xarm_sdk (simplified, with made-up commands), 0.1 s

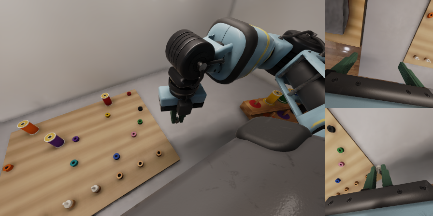R 376 -191 102, 0 1 -100, -37 -93 -1, 14. L 352 507 181, 0 0 -100, 0 -100 0, 110. Base. Head -30 50. Camera 206 -38 422, 56 -32 -77, -50 -87 0
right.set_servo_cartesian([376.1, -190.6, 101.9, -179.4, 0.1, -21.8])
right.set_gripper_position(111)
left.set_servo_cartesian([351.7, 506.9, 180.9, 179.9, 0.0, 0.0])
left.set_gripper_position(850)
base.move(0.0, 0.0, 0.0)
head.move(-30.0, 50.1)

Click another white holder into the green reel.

right.set_servo_cartesian([377.4, -244.4, 106.9, -179.4, 0.1, -23.8])
right.set_gripper_position(4)
left.set_servo_cartesian([351.6, 506.9, 181.0, 180.0, 0.0, 0.0])
base.move(-0.1, 0.0, 0.0)
head.move(-29.9, 50.1)
